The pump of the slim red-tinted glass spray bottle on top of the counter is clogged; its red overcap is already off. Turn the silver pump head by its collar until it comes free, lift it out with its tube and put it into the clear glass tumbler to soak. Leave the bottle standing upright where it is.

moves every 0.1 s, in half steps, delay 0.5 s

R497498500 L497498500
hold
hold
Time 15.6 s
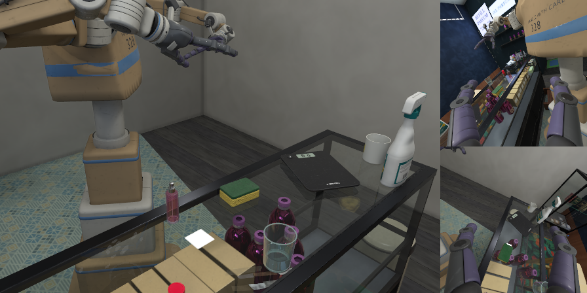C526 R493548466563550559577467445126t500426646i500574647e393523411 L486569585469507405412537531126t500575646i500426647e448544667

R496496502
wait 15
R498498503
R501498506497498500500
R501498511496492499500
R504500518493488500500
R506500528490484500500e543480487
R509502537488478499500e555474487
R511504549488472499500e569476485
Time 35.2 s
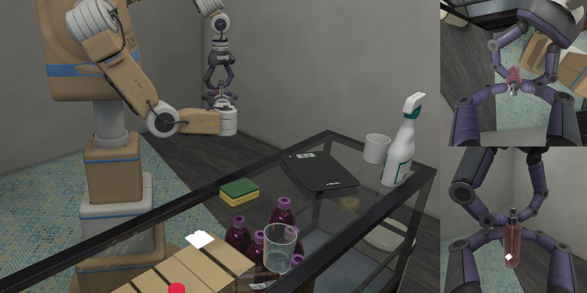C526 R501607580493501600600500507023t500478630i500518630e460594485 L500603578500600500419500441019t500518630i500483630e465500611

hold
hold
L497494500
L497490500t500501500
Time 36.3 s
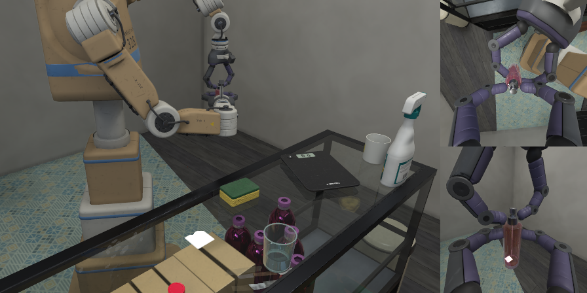C526 R501607580493501600600500507023t500478630i500518630e460594485 L500602578500600500419500441020t500519630i500482631e465500612

Lt500494496i500511494
Lt500487490i500521485
Lt500481486i500527478
Lt500482488i500526480
Lt500481488i500527480
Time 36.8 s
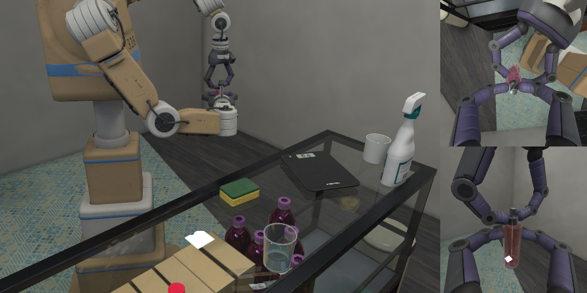C526 R501607580493501600600500507023t500478629i500518630e460594485 L500602578500600500419500441013t500516631i500486631e465500611

Ri500471481
L499496502
Li500528479
hold
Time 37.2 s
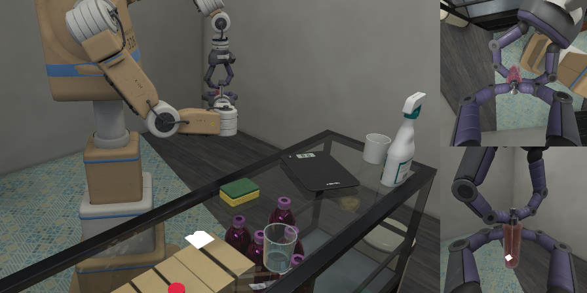C526 R501607580493501600600500507023t500478629i500518630e460594485 L500602578500600500419500441010t500515629i500488629e465500611

hold
Lt500490494i500516491
Lt500500499i500501500
Lt500502500i500498500
Lt500503500i500497500
hold
Li500498500
Li500499500
hold
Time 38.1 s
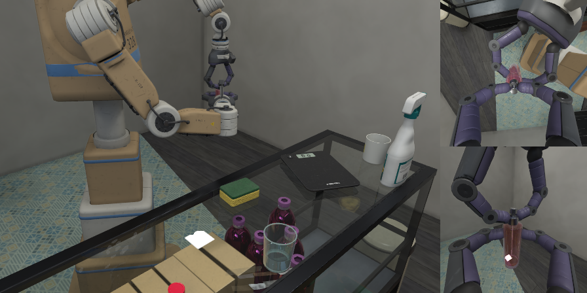C526 R501607580493501600600500507023t500478629i500518630e460594485 L501602579500600500419500441013t500516630i500487631e465500611

hold
L500498497
Lt500500499
hold
L497496500
hold
Lt500500501
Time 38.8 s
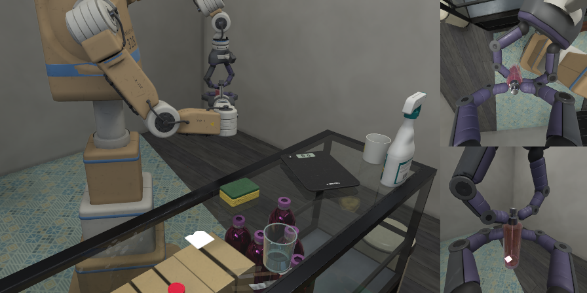C526 R501607580493501600600500507023t500478629i500518630e460594485 L501602579500600500419500441017t500518630i500484630e465500611

Li500499500
L497498500
Lt500495500i500505500
Lt500495500i500505500
Lt500500501
Lt500501500i500501500
Lt500493496i500512493
Lt500484490i500521485
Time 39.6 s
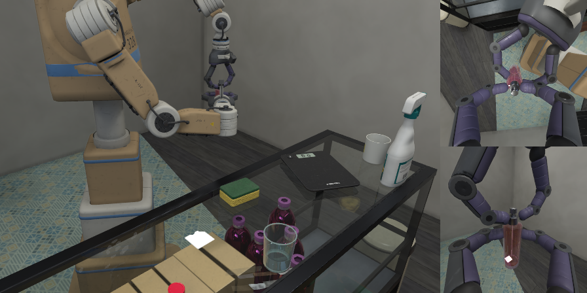C526 R501607580493501600600500507023t500478629i500518630e460594485 L501602578500600500419500441018t500518630i500484630e465500611

Lt500480486i500527478
Lt500482487i500526479
Lt500481487i500528479
Lt500484490i500524484
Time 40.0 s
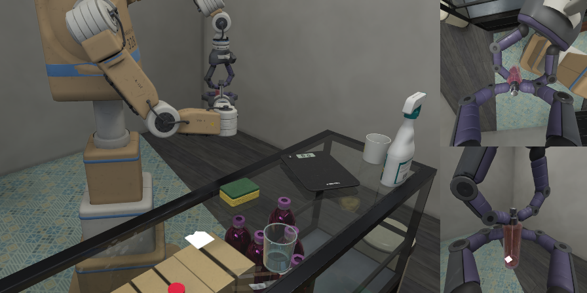C526 R501607580493501600600500507023t500478629i500518630e460594485 L501602578500600500419500441013t500517630i500487631e465500611

Lt500487493i500519488
Lt500491495i500514492
hold
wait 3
Rt500519489i500471480
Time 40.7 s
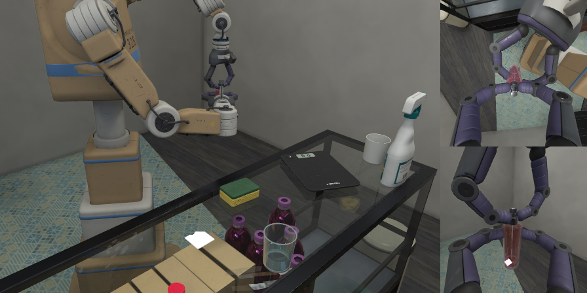C526 R501607580493501600600500507023t500478629i500518630e460594485 L501602578500600500419500441010t500514630i500488630e465500611

hold
hold
Lt500495497i500508496
Lt500499500i500501500
Lt500502500i500498500
Lt500504500i500496500
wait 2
Lt500499500i500498500
Lt500499500
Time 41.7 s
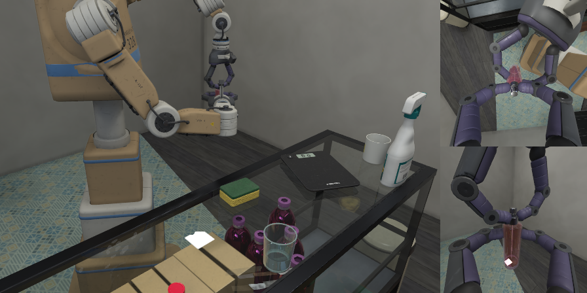C526 R501607580493501600600500507023t500478630i500517630e460594485 L501602578500600500419500441011t500515630i500487631e465500611

L496498502
L495498504
L494496505
hold
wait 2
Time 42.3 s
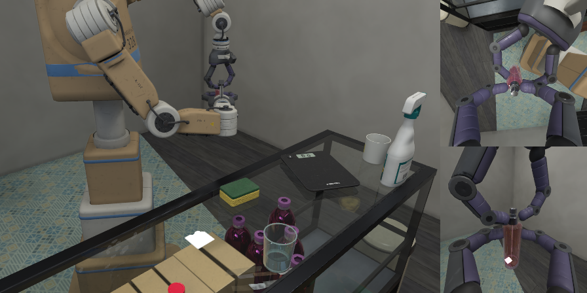C526 R501607580493501600600500507023t500478630i500518630e460594485 L501602578500600500419500441018t500518630i500484631e465500611

Lt500495500i500505500
L497498500
Lt500501500i500505500
Lt500500499i500501499
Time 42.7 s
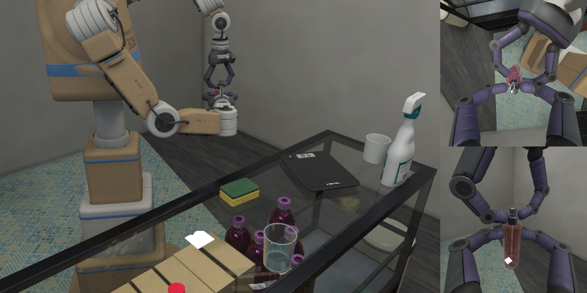C526 R501607580493501600600500507023t500478630i500518630e460594485 L500602579500600500419500441018t500518630i500483631e465500612

Lt500493495i500512493
Lt500484490i500521485
Lt500480487i500527479
Li500526480
Lt500481488i500527480
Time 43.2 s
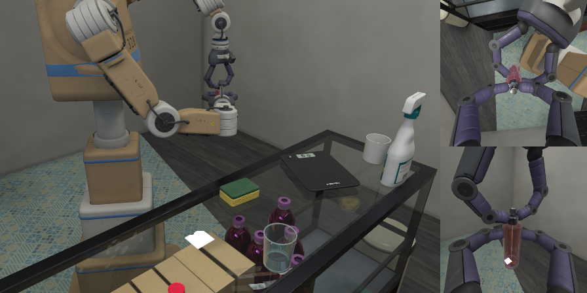C526 R501607580493501600600500507023t500478630i500518630e460594485 L500602579500600500419500441013t500516631i500486631e465500612

hold
hold
Lt500490494i500516491
Lt500500499i500501500
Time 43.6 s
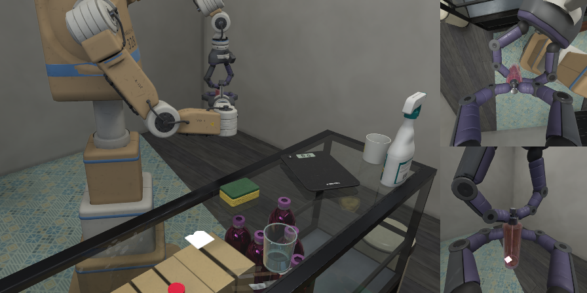C526 R501607580493501600600500507023t500478630i500518630e460594485 L500602579500600500419500441010t500515629i500488630e465500612

Lt500502500i500498500
Lt500503500i500497500
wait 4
L497498500500520500500t500501500
L498498499500558500500
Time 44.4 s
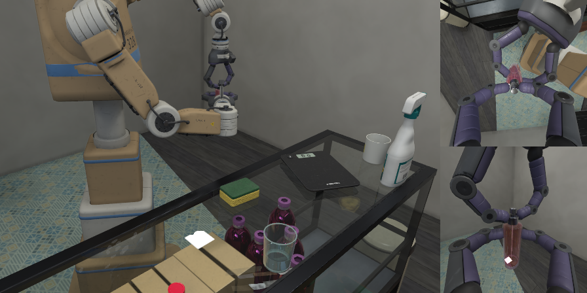C526 R501607580493501600600500507023t500478630i500518630e460594485 L501602579500600500419500441015t500517630i500485630e465500612

L498498499500566500500
L498498499500538500500t500499500i500499500
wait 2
Li500499500
hold
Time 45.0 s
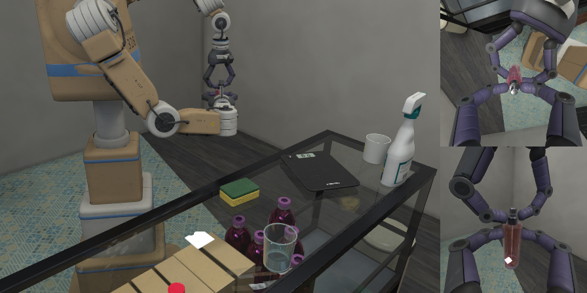C526 R501607580493501600600500507023t500478630i500518630e460594485 L501602578500600500407500464017t500518629i500485630e464499610

hold
Li500505500
L496496502
hold
Li500501500
Lt500492497i500510494
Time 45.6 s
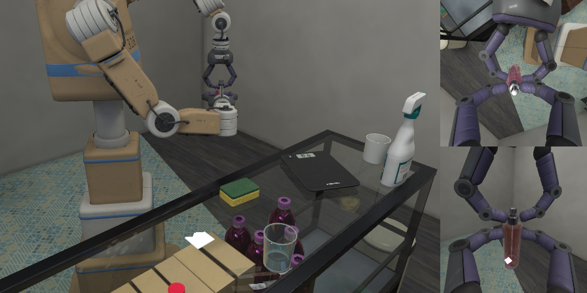C526 R501607580493501600600500507023t500478630i500518630e460594485 L501602578500600500404500473017t500517630i500483630e464498609

Lt500485492i500521486
Lt500481487i500527478
Lt500482488i500526479
Lt500481488i500528479
hold
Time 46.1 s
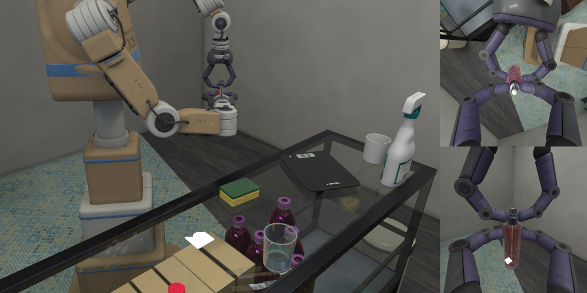C526 R501607580493501600600500507023t500478630i500517630e460594485 L501602578500600500404500473014t500517630i500487631e464498610

hold
Li500528478
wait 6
L497498500500492500500
L497498500500482500500
L497498500500470500500
L496498502500462500500
L496498502500450500500
L496500502500446500500
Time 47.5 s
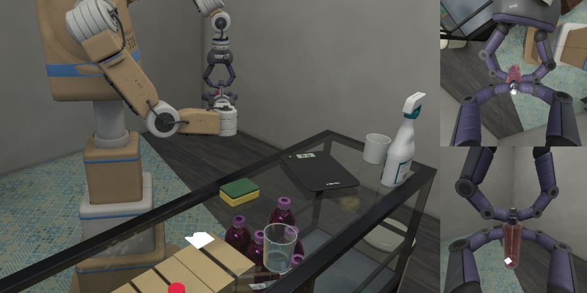C526 R501607580494501600600500506023t500478630i500518630e460594485 L501602578500600500404500472010t500515630i500488630e464498610

Re509496489 L497500500500464500500
Re512494474 L497500500
Re514494468 L497500500
Re516492469
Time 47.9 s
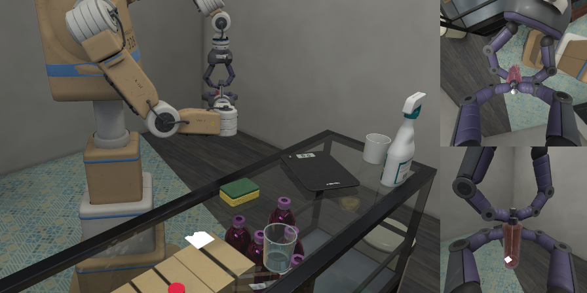C526 R501607580493501600600500507023t500478630i500518630e460594485 L501602578500600500413500450009t500514630i500488630e465500611

Re514492473 L497502500501488498500
R497494500500502500500 L497502500501456498500e510522513
R496492502500504500500i500470479 L497500500500426500500
R496494502500506500500 L498500503500404500500
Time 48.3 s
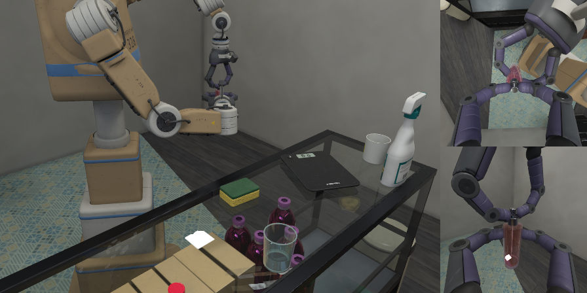C526 R501607580493501600600500507023t500478629i500518630e462593480 L501601579500600500426500433010t500515630i500488630e465500612

R496494502498510499500 L496502502500394500500
R496494502498512499500 L496502502500392500500
R494494501501514498500 L497502500500392500500
R494494501501514498500 L497502500501394498500
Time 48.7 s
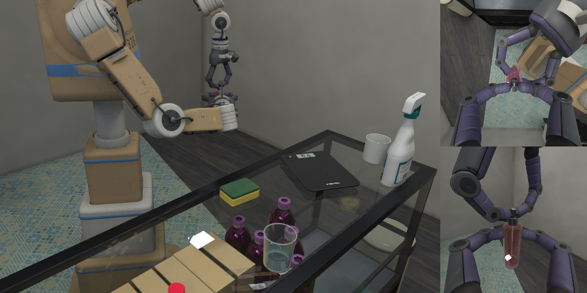C526 R501607580493501600600501507023t500478629i500518630e463593477 L500601578500600500441500420010t500515630i500488630e466503614

R494494501500516500500 L499502502501392498500
R494494501500518500500 L499500502500392500500e506520502
R496494499501520498500 L499502502500394500500
R496494499501522498500 L499502502500392500500e504516501
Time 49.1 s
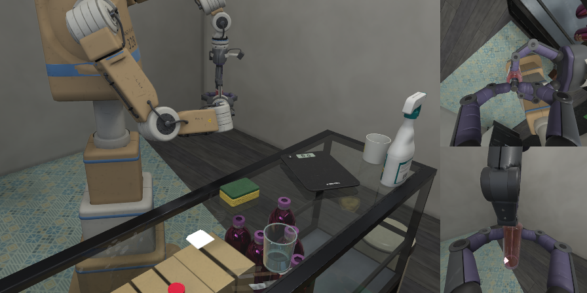C526 R501607580500502600600501500023t500478629i500518630e457596476 L500601578500600500511500401010t500515630i500488630e468507617

R496494499500522500500 L497502500500394500500e502508497
R494494501500522500500 L496500502500392500500e502504494
R496494499501524498500 L499500502500394500500t500481486i500528479e501502496
R498494499501524498500 L499502502500394500500
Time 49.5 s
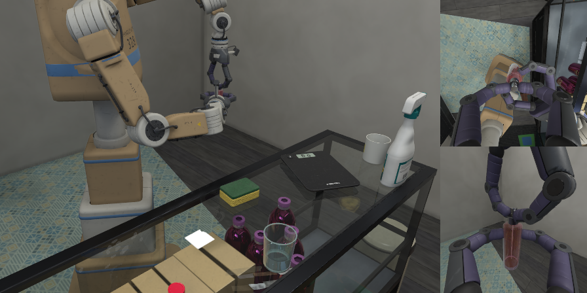C526 R501607580510502599599501490023t500478629i500518630e452599475 L500601578500600500571500429010t500515630i500488630e469511618

R498494499500524500500 L499502502501394498500e502506494
R498494499500524500500 L497502500500392500500e501502496
R497494498500524500500 L496502502500394500500e499496494
R498494499500524500500 L496502502500394500500e501502496
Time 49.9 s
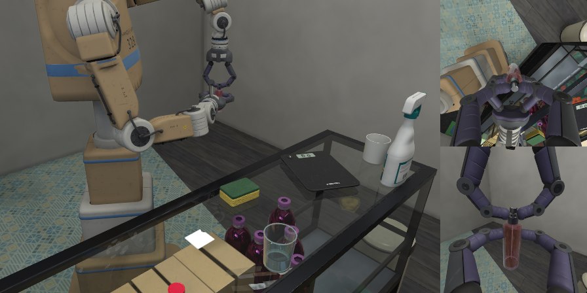C526 R501607580525502597597501475023t500478630i500518630e441602476 L500601578500600499600500500010t500515630i500488630e469512619

R498494499500522500500 L496502502500394500500e501504498
R498494499500520500500 L497502500500392500500e501506498
R499494502500520500500 L496502502500394500500e501504498
R499494502500518500500 L496502502500394500500e501502498
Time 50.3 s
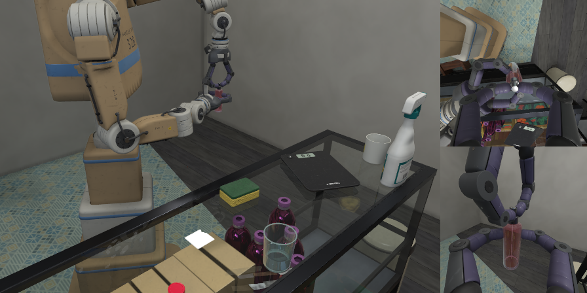C526 R502607580543501590590500457023t500478630i500517630e428604480 L500601578500600500565500576010t500515630i500488630e469512618

R499494502500516500500 L494502501500394500500e502506501
R497496500500514500500e483498515 L496504499500396500500e500504500
R497496500500514500500 L496504499498394499500
R499494502500512500500e495498506 L497502500498394499500e502504501
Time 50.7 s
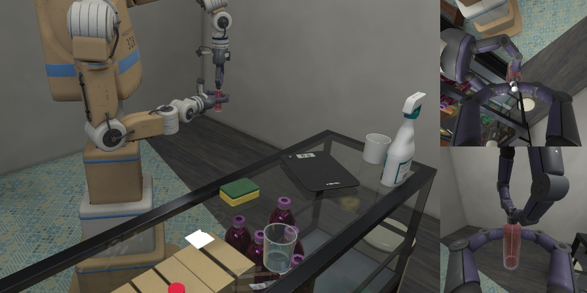C526 R502607579555502584584500445023t500478630i500517630e421604484 L501601578500600500503500600010t500515630i500488630e469512618

R498494503502508501500 L496502502500400500500
L496502499500418500500
R497494500500502500500 L497502498500444500500
L497502498500472500500
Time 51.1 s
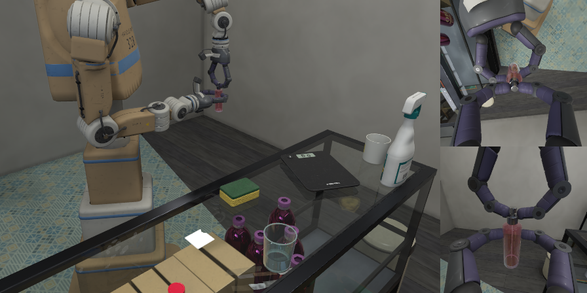C526 R502607579565501576576499435023t500478630i500517630e413603489 L501601578500600500426500567010t500515630i500488630e469512618

hold
hold
L496494499
L496488499
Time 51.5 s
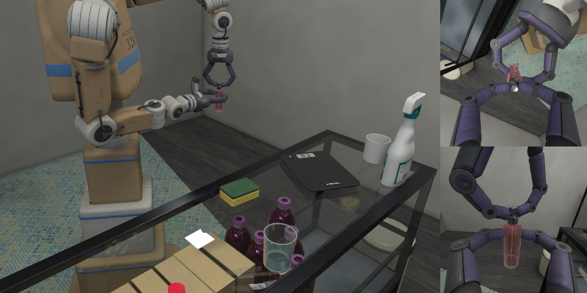C526 R502607579569501572572500431023t500478630i500517630e413603489 L501601579500600500400500508010t500515630i500488630e470514619

R497498500 L497490498
hold
hold
hold
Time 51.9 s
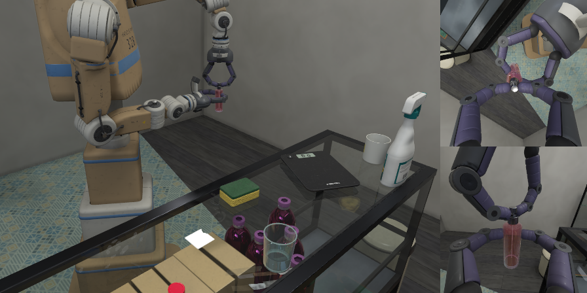C526 R502607579570501572572500430023t500478630i500517630e413603489 L501601579500600500400500500010t500515630i500488630e470514619

hold
Lt500490493i500516491
Lt500500499i500501500
Lt500502500i500498500
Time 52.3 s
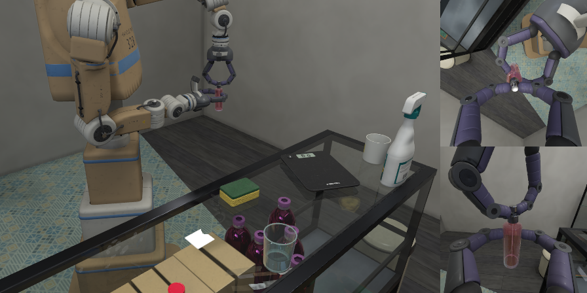C526 R502606579569501572572500431023t500478630i500517630e413603489 L501599579500600500400500500009t500515630i500488631e470513619

Lt500504500i500495500
Lt500506500i500493500
Lt500503500
hold
Lt500499500i500499500
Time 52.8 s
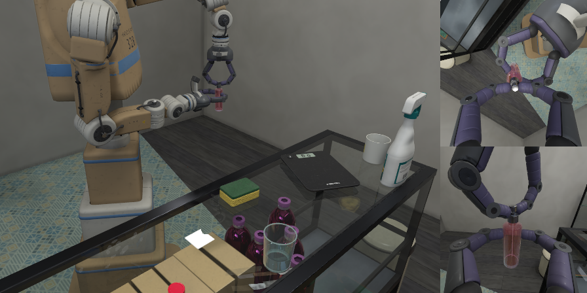C526 R502606579569501572572500431023t500478630i500517630e413603489 L501599579500600500400500500009t500515630i500489631e470513619

L497496500500524500500e497490498
L497496500500566500500
L497498500500596500500
L497498500500608500500e493476492
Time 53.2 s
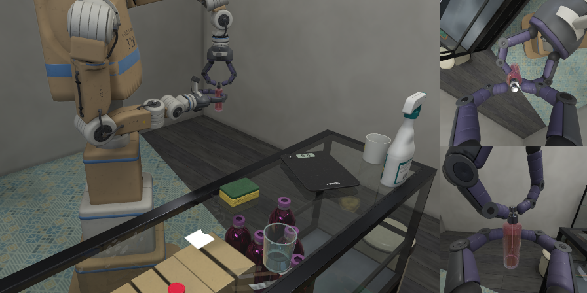C526 R502606579569501572572500431023t500478630i500517630e413603489 L501599578500600500400500501020t500520630i500483631e470513619

L497498500500610500500
L497496500500612500500
L498498499500588500500
L498502499500542500500
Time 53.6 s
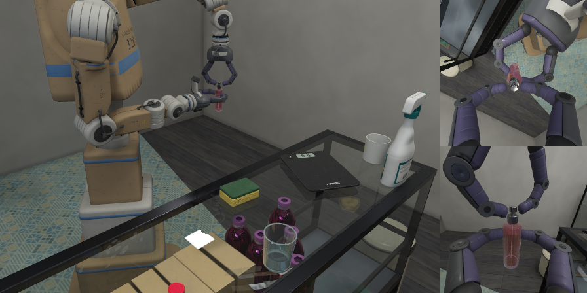C526 R502607579569501572572500431023t500478630i500517630e413603489 L501599578500600500402500522021t500519630i500482631e469512618

L497506498
L497506498
L497504498
hold
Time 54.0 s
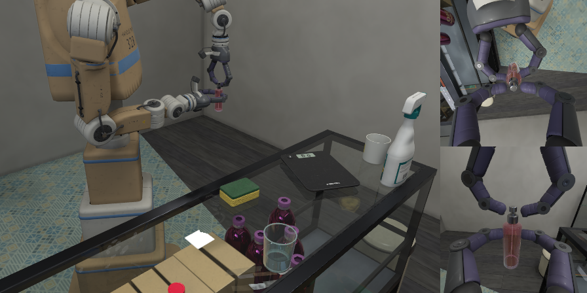C526 R502607579569501572572500431023t500478630i500517630e413603489 L501599579500600500455500589021t500519630i500482631e468506616

hold
hold
hold
hold
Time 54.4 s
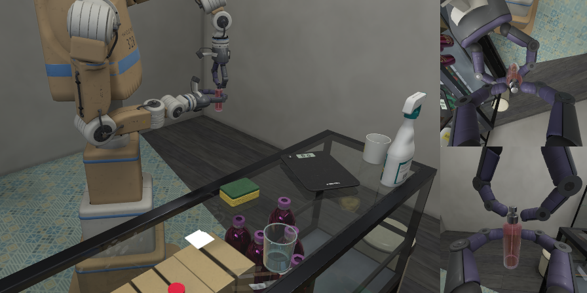C526 R502607579569501572572500431023t500478630i500517630e413603489 L501601578500600500464500593021t500519630i500482631e468507616

L494498501t500495500i500505500
L493500502
Lt500495500i500505500
Lt500502500
L497498500t500495496i500511493
Lt500488491i500521485
Lt500481487i500527478
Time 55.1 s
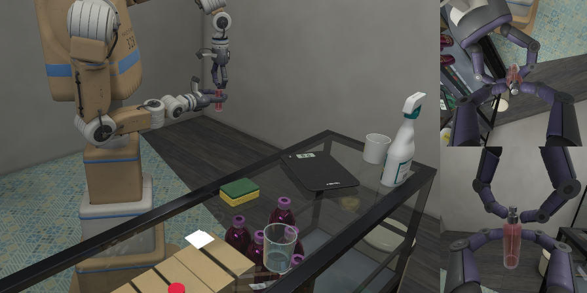C526 R502607579569501572572500431023t500478630i500517630e413603489 L500601578500600500464500593017t500517630i500484631e468507616

Li500526480
Lt500481488i500528480
hold
Li500528479
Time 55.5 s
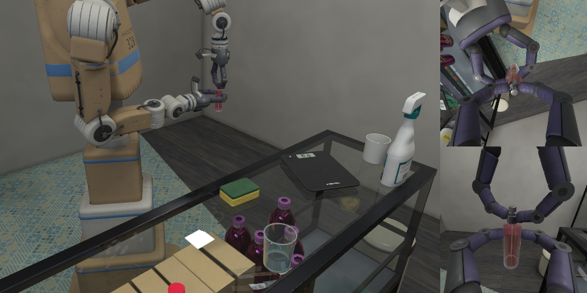C526 R502607579569501572572500431023t500478630i500517630e413603489 L500601578500600500464500593011t500515629i500487630e468507617

hold
hold
L497492500
L497488500
